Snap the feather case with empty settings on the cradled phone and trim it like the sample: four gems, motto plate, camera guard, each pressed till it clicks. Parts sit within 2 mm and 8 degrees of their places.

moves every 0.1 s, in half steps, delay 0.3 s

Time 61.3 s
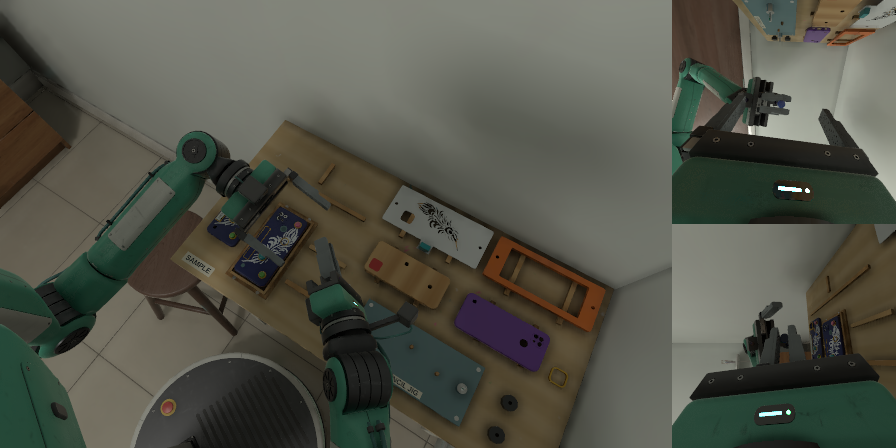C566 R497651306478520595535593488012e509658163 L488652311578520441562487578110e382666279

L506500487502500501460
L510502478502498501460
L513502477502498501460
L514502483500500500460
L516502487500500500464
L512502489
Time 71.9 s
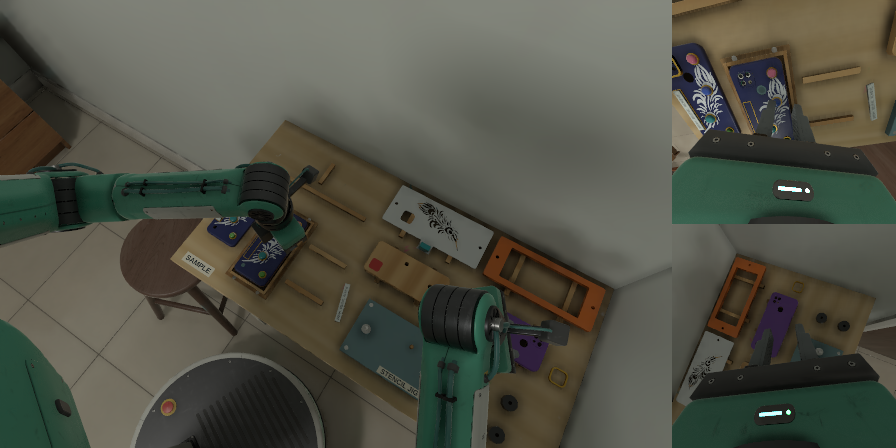C566 R570663269558581499497500400033e526648182 L477688322506600505565500424025e383654323

L547494445517472485500e546528446
L544498445519472486500e547526445
L542504444519472489500e550524444
L543512447519474489500e550520444
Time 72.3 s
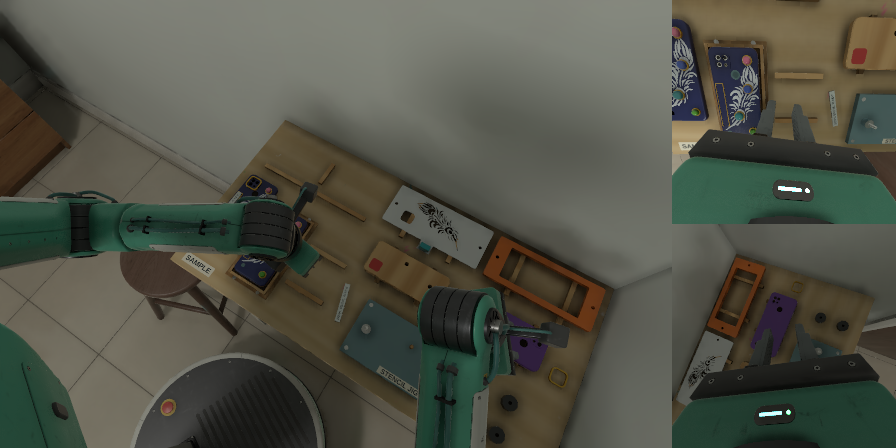C566 R570663269558581499497500400033e525648182 L485684312514597518577500437025e390658315

L540516452518476491500
L535520456516476491500
L526520465514480493500
L519520472513486495500
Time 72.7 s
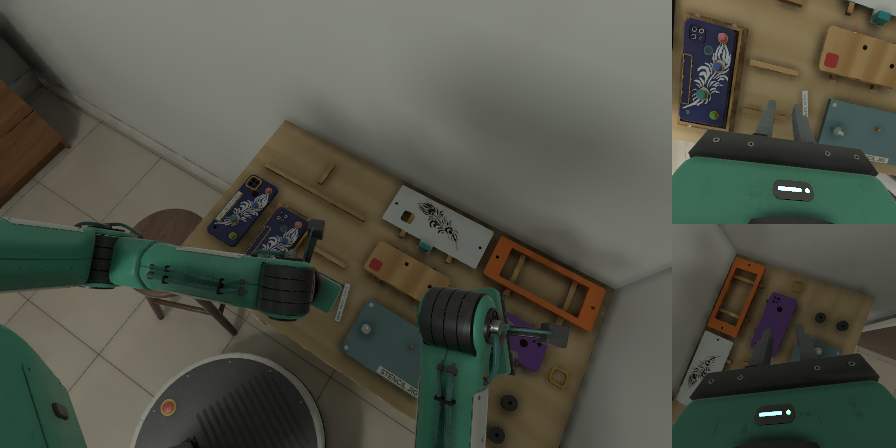C566 R570663269558581499497501400033e525648182 L496686299517592536590501456025e402664300

L512516482509490497500
L507512490504492498500
L503506495501496498500
hold
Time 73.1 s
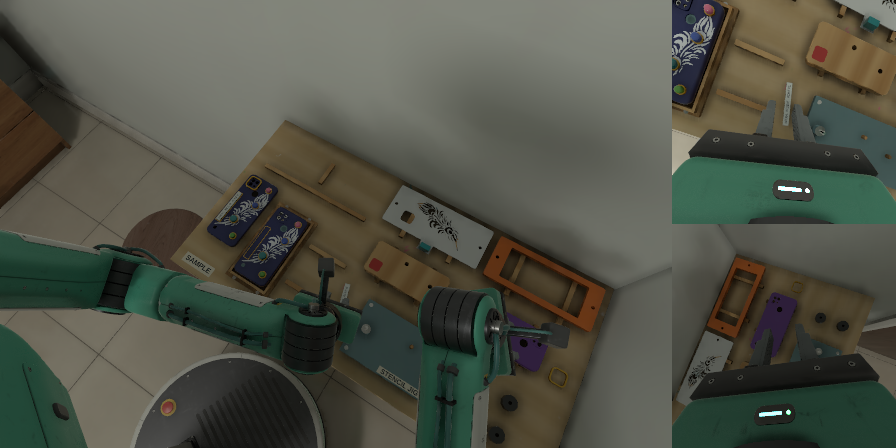C566 R570663269558581499497501400033e525648182 L501691292516586548595500469025e407665293

hold
hold
hold
hold
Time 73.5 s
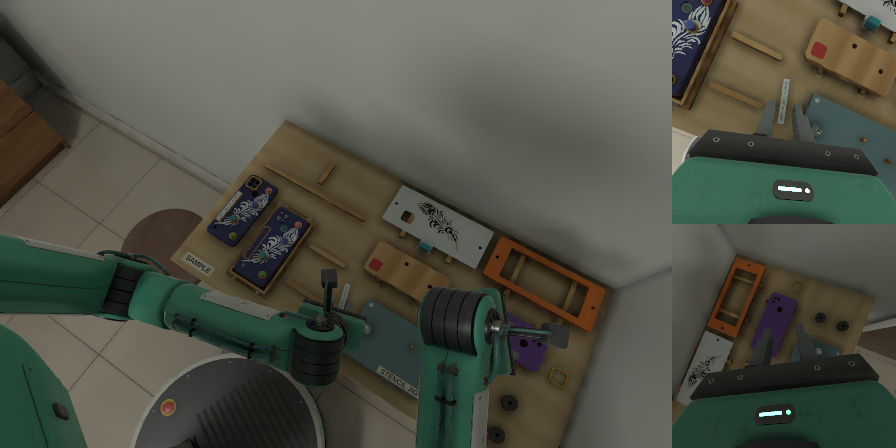C566 R570663269558581499497501400033e525648182 L502692291515586549596500471025e408666292

hold
L497500501
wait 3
L500512507500498500500
L503526517
L505528518500498500500
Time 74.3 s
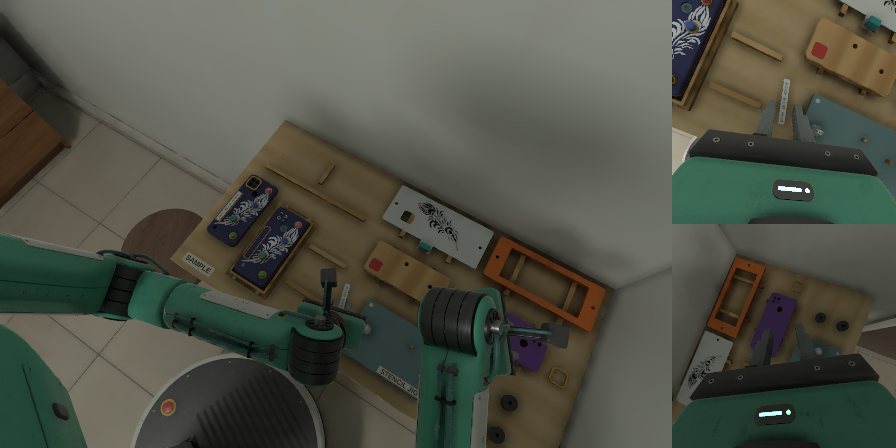C566 R570663269558581499497501400033e525648182 L502692292515586549596500471025e408666292

L503522514
L502516511
L502514508
L501508503
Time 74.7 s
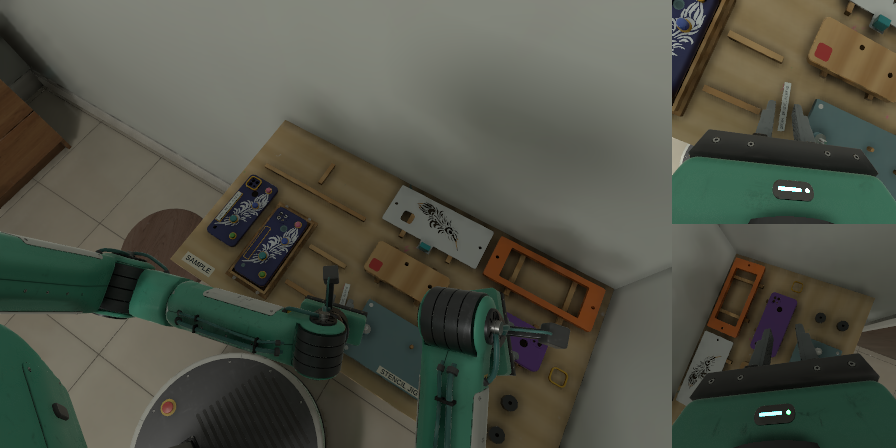C566 R570663269558581499497501400033e525648182 L503696294514586549596500472025e408665293

hold
hold
L497498501500500500483
hold
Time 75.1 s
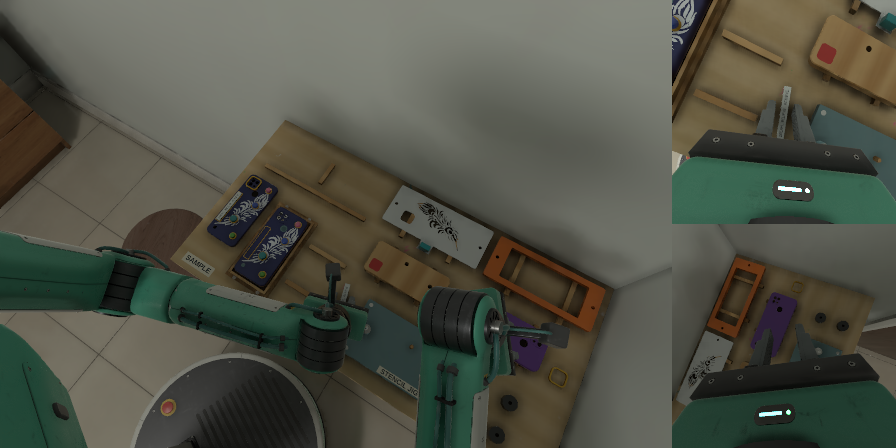C566 R570663269558581499497501400033e525648182 L503700296514586550596500473025e407665294

hold
hold
L498494499
L494474501
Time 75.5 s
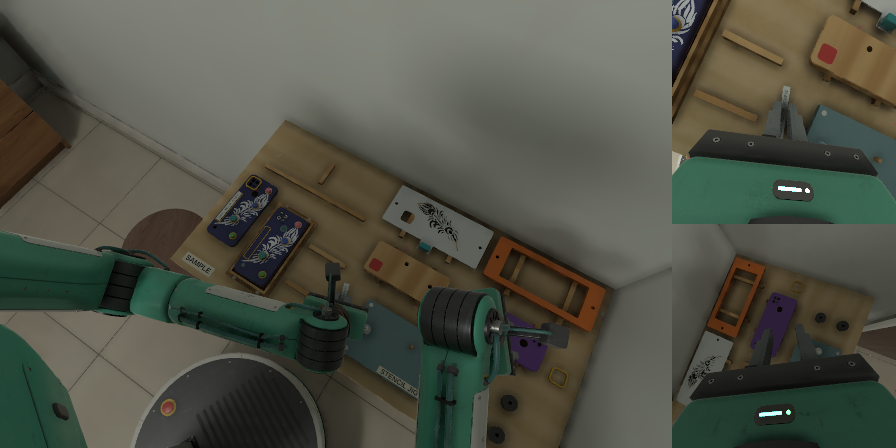C566 R570663269558581499497501400033e525648182 L503700296514586549596500473010e407665294

L486452507500504500500
L464440521500510500500
L442440536500512500500e446492541
L423452547501514498500e424488548
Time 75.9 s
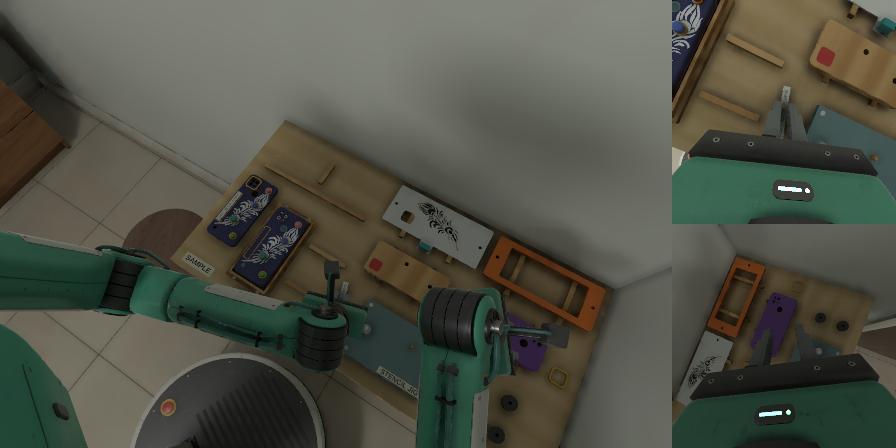C566 R570663269558581499497501400033e525648182 L503696297514586549596500472010e407665294

L412468552500514500500e406480557
L410484555500514500500e397470561
L411496553502514501500e390460559
L412508552502514501500e390450556
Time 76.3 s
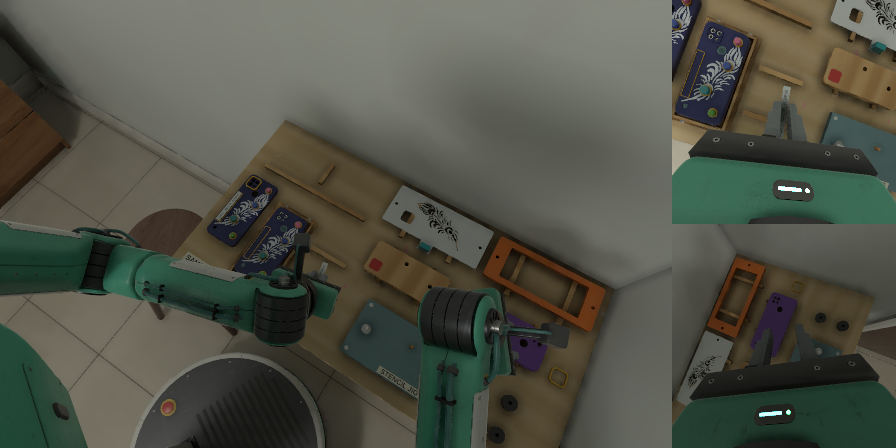C566 R570663269558581499497501400033e525648182 L487684306520586547592500462010e391662306

L420516547500512500500e396446551
L437522537500510500500
L449524529502510501500
L465522520
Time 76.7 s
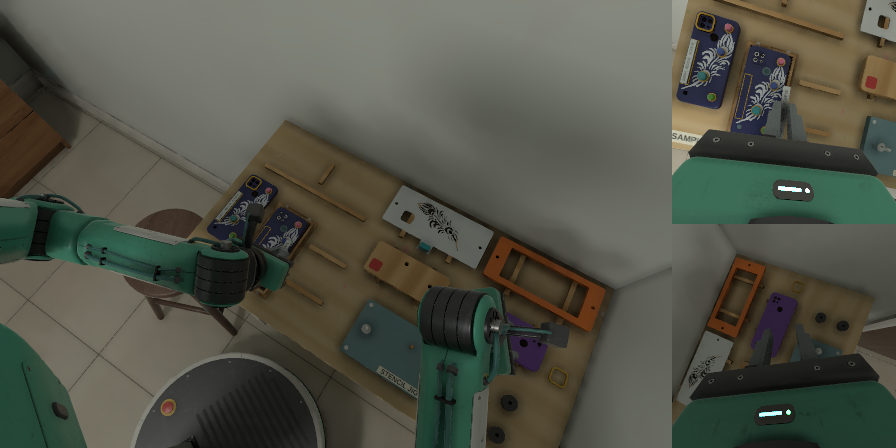C566 R570663269558581499497501400033e525648182 L469685317525586545588500452010e368652318

L478518512500504500500
hold
L496500499
hold
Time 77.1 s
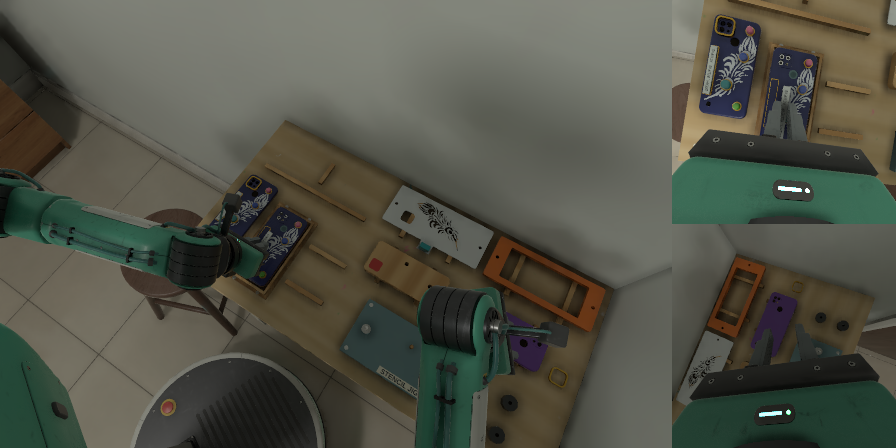C566 R570663269558581499497501400033e526648182 L461690322527586544585500448010e357645323

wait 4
L502498497
hold
hold
hold
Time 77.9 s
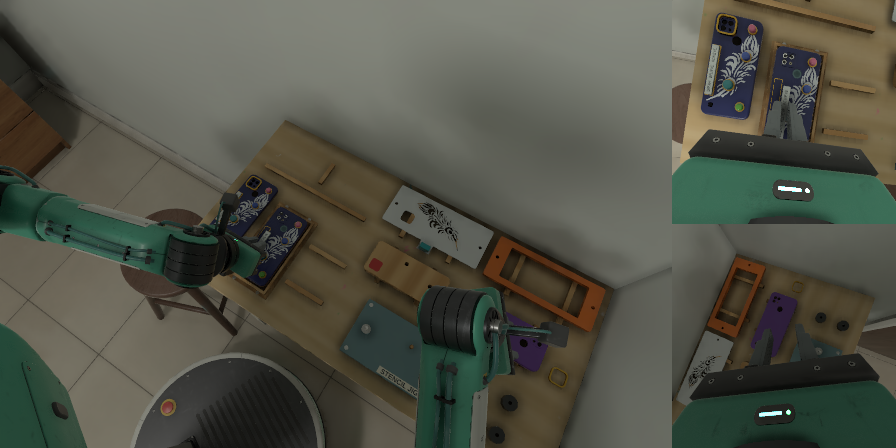C566 R570663269558581499497501400033e526648182 L461691322527586544585500448010e357644323

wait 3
L494502508
L490506518
L491508520
L492506516
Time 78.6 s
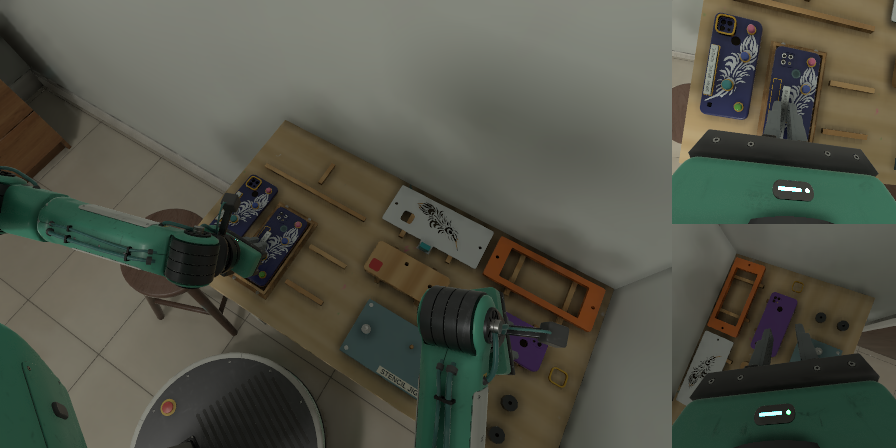C566 R570663269558581499497501400033e526648182 L461691322527586544585500448010e357644323

L494506508
L498508503
L500508500
L499508497
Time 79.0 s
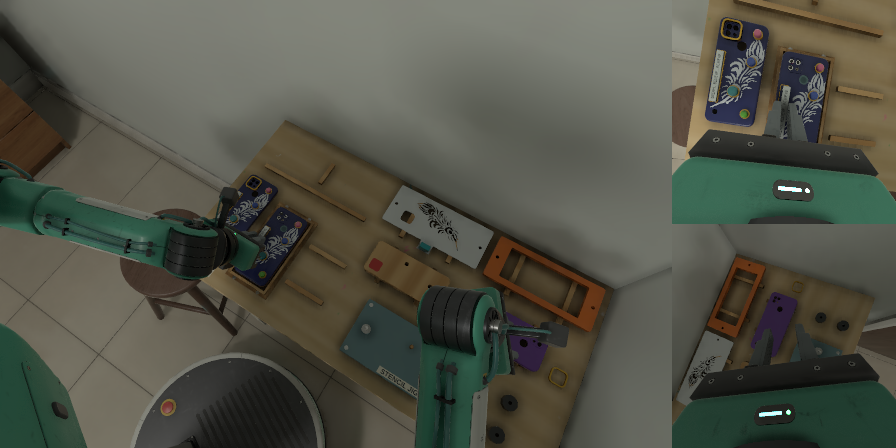C566 R570663269558581499497500400033e526648182 L459692326527586544585500448010e355642325

L499504497
hold
hold
L499500497500500500508
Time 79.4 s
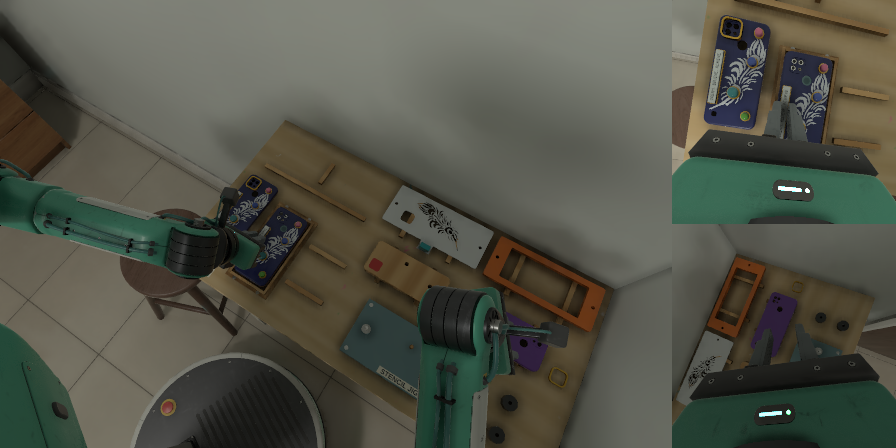C566 R570663269558581499497500400033e526648182 L459694327527586544585500448010e355642325

hold
hold
hold
L498494499
L498488499
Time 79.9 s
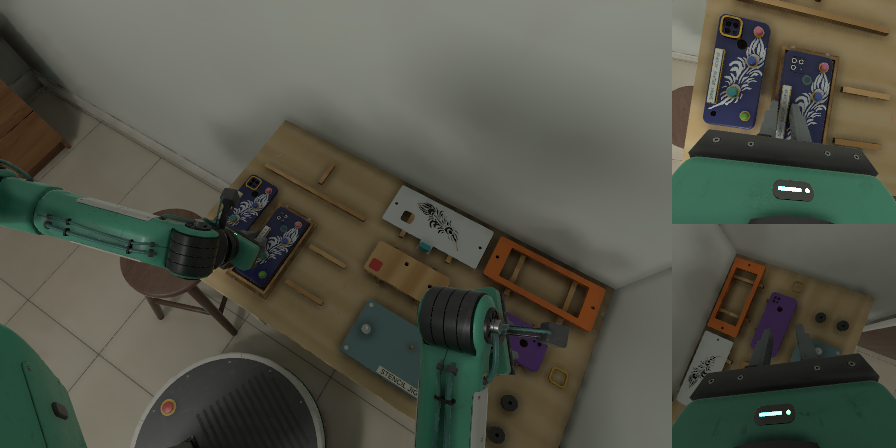C566 R570663269558581499497500400033e526648182 L459695327527586544585500448018e355642325

L499486497
L501488498
L500492500
hold
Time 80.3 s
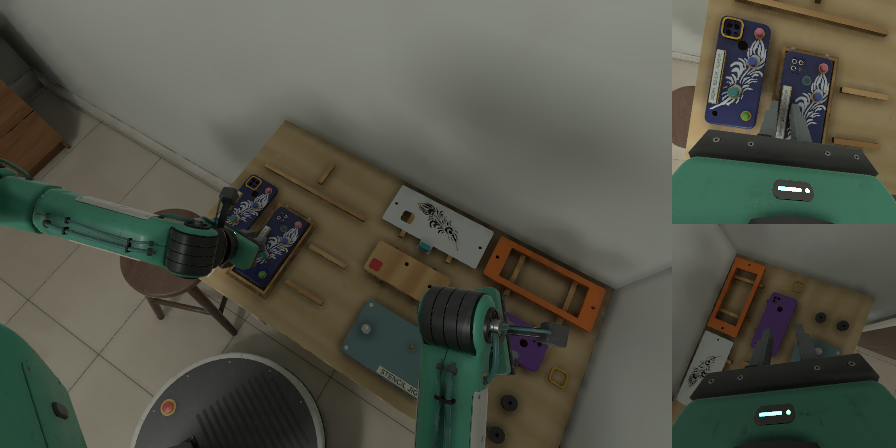C566 R570663269558581499497501400033e526648182 L459693327527586544585500448018e355641325

hold
hold
L499498497500500500482
hold
hold
